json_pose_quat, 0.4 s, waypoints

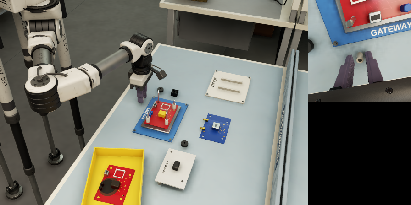R 582 114 23, 0 0 -100, 28 -96 0, 22. Base. Camera 1214 -689 837, -45 63 -63, 81 59 1
{"arm": {"position": [0.582, 0.114, 0.023], "rotation": [0.001, 0.990, 0.140, 0.001], "gripper": 0.022}, "base": [0.000, 0.000, 0.000]}

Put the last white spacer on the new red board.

{"arm": {"position": [0.582, 0.114, 0.024], "gripper": 0.008}}
